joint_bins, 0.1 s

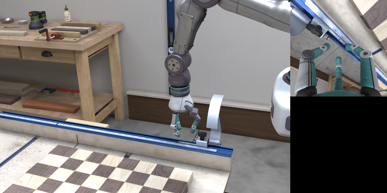R joints 6 61 103 18 -19, 413 -33 107, -5 0 -100, 97 24 -5, 40, tips 0 -29 124, 22 13 123, -22 13 123. Torso joints 861. Camera 114 928 675, 37 -84 -41, -92 -38 -5

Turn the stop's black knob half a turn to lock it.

128 135 105 166 102 82 128 128 128 128 128 128 128 128 128 128
